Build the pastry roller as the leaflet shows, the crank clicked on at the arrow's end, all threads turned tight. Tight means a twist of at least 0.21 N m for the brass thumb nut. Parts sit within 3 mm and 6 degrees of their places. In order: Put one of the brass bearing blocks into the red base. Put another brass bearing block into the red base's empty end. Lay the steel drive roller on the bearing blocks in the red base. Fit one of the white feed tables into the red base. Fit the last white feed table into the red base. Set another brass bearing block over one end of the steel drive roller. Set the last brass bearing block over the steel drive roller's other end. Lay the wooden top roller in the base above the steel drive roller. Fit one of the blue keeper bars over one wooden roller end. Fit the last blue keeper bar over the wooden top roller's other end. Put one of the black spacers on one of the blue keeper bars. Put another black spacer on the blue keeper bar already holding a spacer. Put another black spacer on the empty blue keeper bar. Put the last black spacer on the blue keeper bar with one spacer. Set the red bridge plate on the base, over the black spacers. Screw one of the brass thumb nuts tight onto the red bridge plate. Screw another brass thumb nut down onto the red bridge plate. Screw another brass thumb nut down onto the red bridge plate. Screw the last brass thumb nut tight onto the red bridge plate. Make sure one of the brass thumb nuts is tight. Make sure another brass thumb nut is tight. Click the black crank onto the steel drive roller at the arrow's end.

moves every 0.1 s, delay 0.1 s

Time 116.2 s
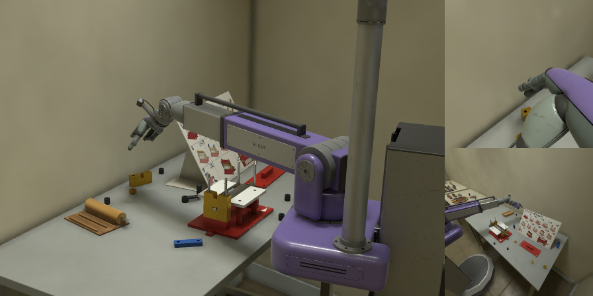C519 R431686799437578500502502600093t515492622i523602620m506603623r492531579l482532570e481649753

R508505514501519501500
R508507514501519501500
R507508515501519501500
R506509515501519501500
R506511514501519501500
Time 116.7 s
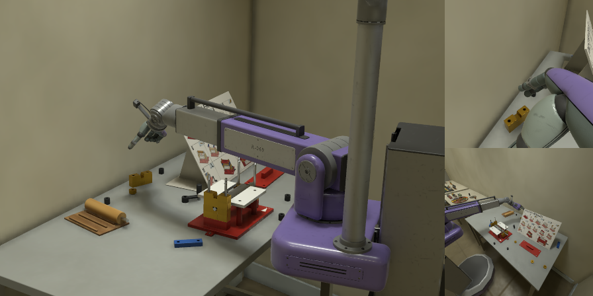C519 R434689808439576522535501594093t515492622i523602620m506603623r492531579l482532570e475652752

R507513514501520501500
R507514515501519501500
R507517515501519501500
R506524515501519501500
R506532514501518500500
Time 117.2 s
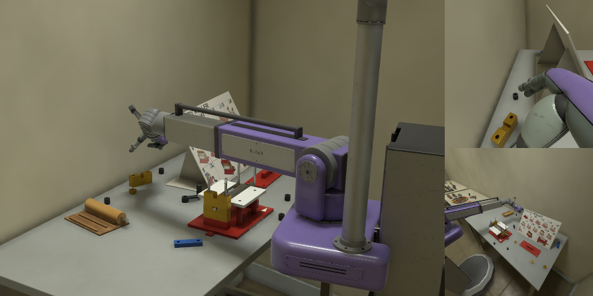C519 R438696816449575542564501577093t515492622i523602620m506603623r492531579l482532570e466659755

R504542510500513500500
R503548506500508500500
R502544502500504500500
R501534500
R501519499
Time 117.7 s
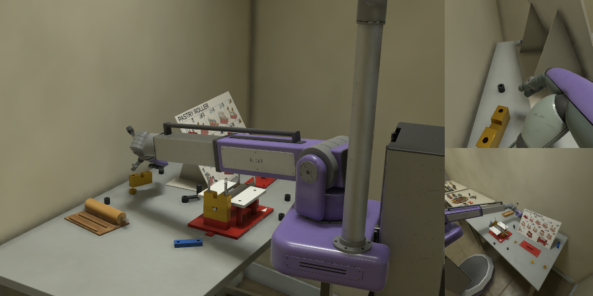C519 R440717821458574552578500562093t515492622i523602620m506603623r492531579l482532570e459678759

hold
hold
R501498500
hold
R497502505
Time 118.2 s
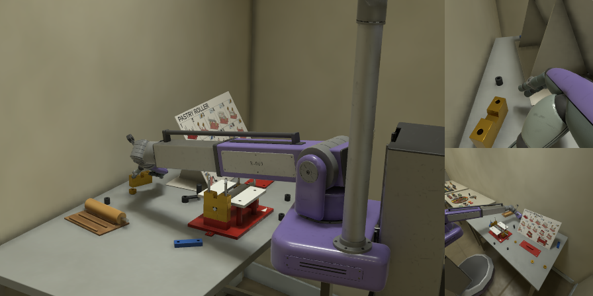C519 R440723821458574552579500562093t515492622i523602620m506603623r492531579l482532570e459682759

R490507513
R486511519
R487512518
R490511514
R493510510
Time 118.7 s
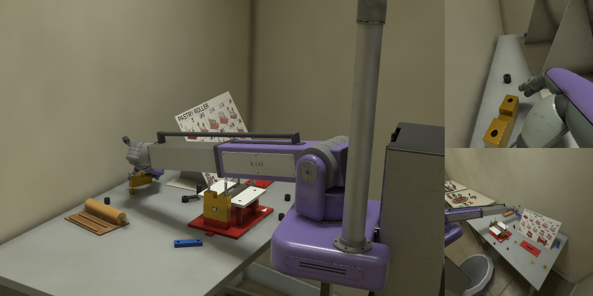C519 R435727828459575552579500562093t515492622i523602620m506603623r492531579l482532570e454686765

R495507506
R498503502
hold
Rt500502500i500499500m500499500
Rt500505500i500496501m500495500
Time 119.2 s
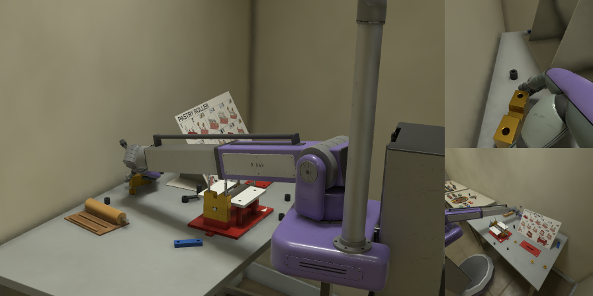C519 R432730831459574552579500562093t515492622i523602620m506603623r492531579l482532570e451689768

Rt500505500i500497501
Rt500505500i500499501m500495500
Rt500505500m500495500
Rt500505500i500502499m500495500
R501499500t500505500m500495500
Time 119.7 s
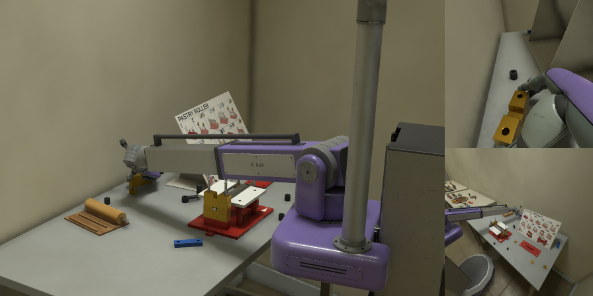C519 R433730831459574552579500562084t515499622i523600620m506597623r492531579l482532570e451689768

Rt500509501i500496501r500500499
Rt501531498i499484503m500484499r500499497l501500498
Rt503551490i499474503m499473497r500499496l501499496
R501496500t504557485i499473503m499469496r500499496l502499496
R501481500t505559482i498470502m499466494r500499496l502499496
R501464500t505559481r500499496l502500496
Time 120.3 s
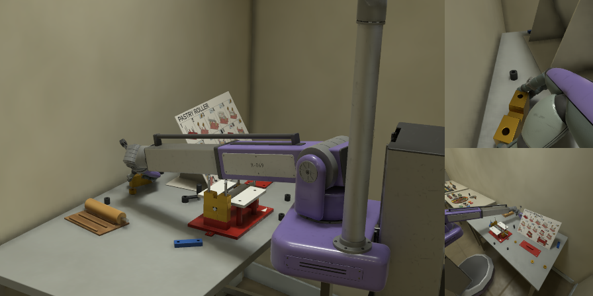C519 R432730831459575552579500562078t514502623i524596621m505594623r492530575l483531566e451689768

R502449498t508559480r500499496l501499496
R504440497501499500500r500499496l501499496
R505438497500498500500r500499496l500499496
R507440497500497500500
R509440496500495500500r500499496
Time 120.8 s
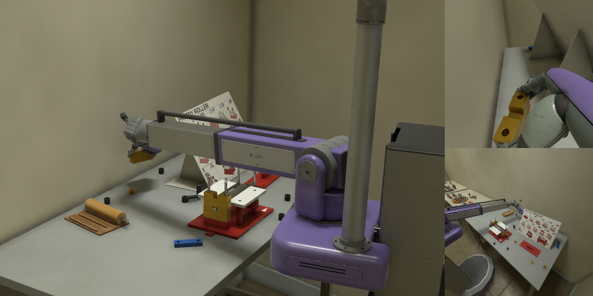C519 R434704830458575551577500563077t514502623i524595622m505594623r492529570l484530560e453668768

R511440494501494500500r500499496l500501499
R515441492501492501500
R518444491500490501500
R524446490500488500500r500500497l500501499
R527449487501485500500
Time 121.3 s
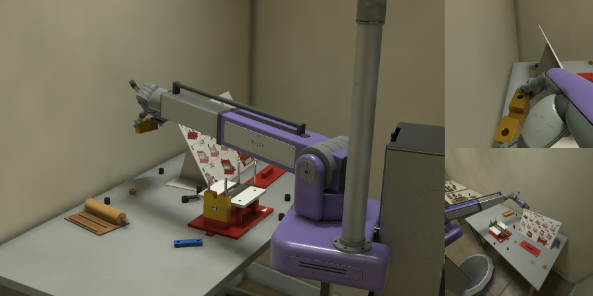C519 R440675827451575545568501574077t514502623i523595622m505594623r492527567l483531558e464643764

R532455485501483500500
R534462484500481500500
R536470484500480500500
R536476483500480501500
R535484483500481501500
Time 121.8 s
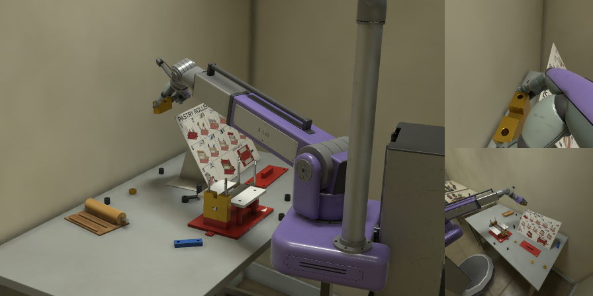C519 R456656819439575527541500591077t514502623i523595622m505594623r492528565l483531556e490626759

R536489483500480500500
R536494484500480500500
R536497484500480500500
R535500484500480500500
R534503483500480500500
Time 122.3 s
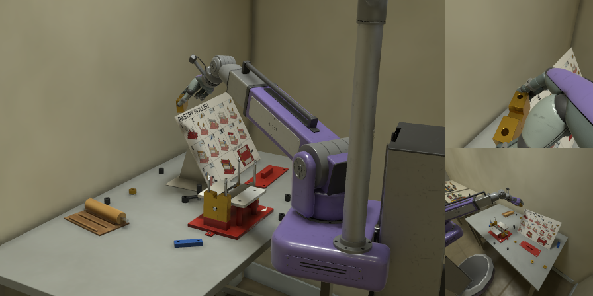C519 R473652809433574504507500600077t514502623i523595622m505594623r492528565l483531556e517623757

R534506483500480500500
R534508483500479500500
R534510484500479500500
R534512484499479500500
R534515484499480500500
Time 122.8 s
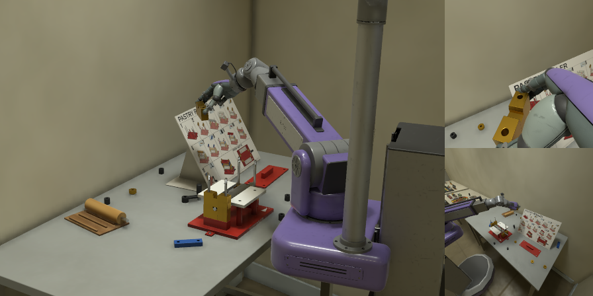C519 R490657800436574481471499596077t514502623i523595622m505594623r492528565l483531556e538626759

R534517483499480500500
R533519483499480500500
R533521483499479499500
R533523484499479499500
R533524484499480499500
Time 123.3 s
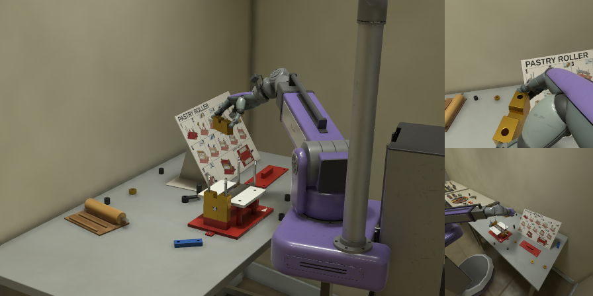C519 R508666791446574460440499580077t514502623i523595622m505594623r492528565l483531556e555634765

R533527483499479499500i497472501m501466493r500501498
R532528483499480499500
R529528485499481499500
R524524487499484500500
R514514492
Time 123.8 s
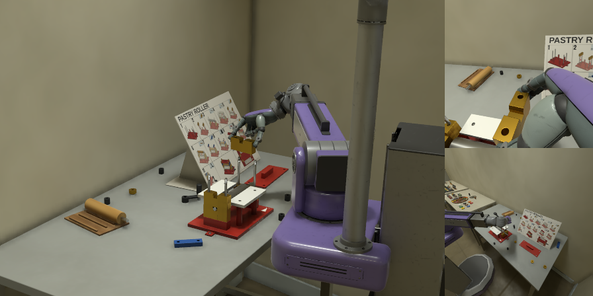C519 R524680782462574445417499555077t515502623i522596621m505594623r492528564l483531556e567645771

R506505496499496499500
hold
hold
hold
hold
R499499499
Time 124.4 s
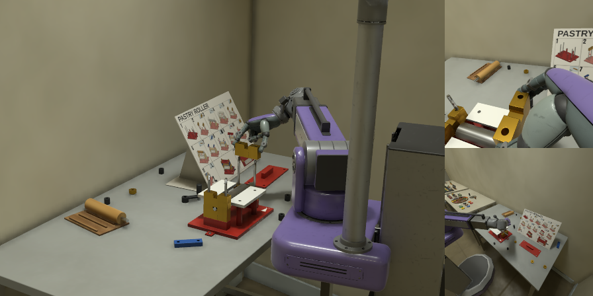C519 R526683780466574442414500550077t515502623i522596621m505594623r492528564l483531556e569649773

hold
hold
hold
R500499500499499500500
R499501500498498501500
R499505500t505558480
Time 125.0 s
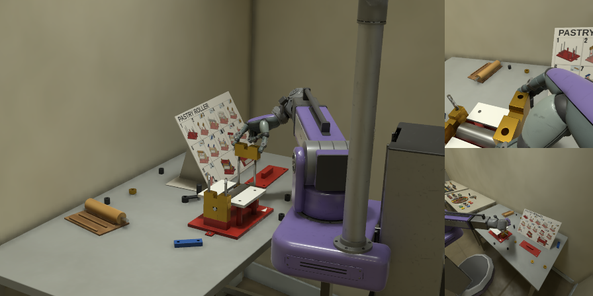C519 R526683780467573441413500550077t515502623i522596621m505594623r492528564l483531556e569649773

R500511500
R500523499
R500534500
R500541500500499500500
R501541501
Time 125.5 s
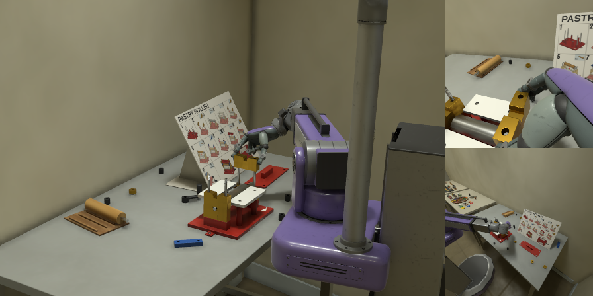C519 R526695780466572440413500549077t515502623i522596621m505594623r492528564l483531556e569658774

R501534500
R501524500
R500511499
R500503499t504558480m501465494
hold
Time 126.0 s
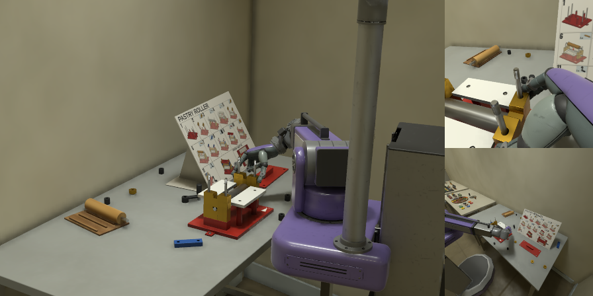C519 R526709781467572440412500548077t515502623i522596621m505594623r492528564l483531556e569671775

hold
R500500499t501532495i499486502m501482499
Rt500499500i500499500m500499500r500500501
Ri499500500m499500500r500500501
Rt500499500i499500500r500500499
Rt500501500m500501500r500500499
Rt500501500i500501500
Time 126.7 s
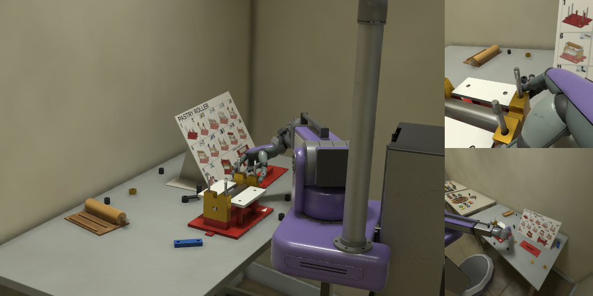C519 R526709780467573440412500548083t515499623i522598621m505596623r492528565l483531557e569671775

R502494505t500497499i500503499m500505500r500500501
R505484514501500500500t500493499i501505499m501508500r499501506l499501504
R502478521502499499500t500490499l499500506
R495480524504498498500t500495499m501503500r499503507l500500510
R483486524507497498500t500505500i501496502m501495500r499502509l500501511
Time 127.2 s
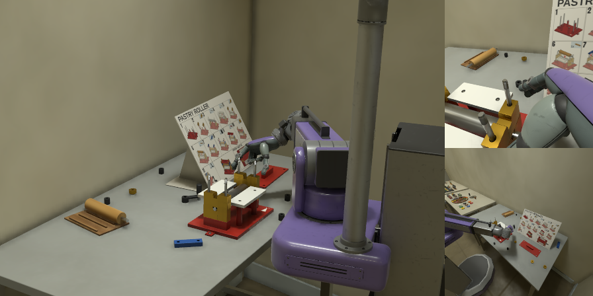C519 R527703787468574441412500547093t515491622i523603619m506604623r492529570l482532561e570667779

R472491525510496497500t500511500i501492503m500491500
R461497522512494497500t500513500i500489503m500489500r500501504l500501505
R452502517514493497500t500511500i500489503m500489500
R447506509516491497500t500511500i500489502m500489500
R446508501516489498500t500510500i500489501m500489500
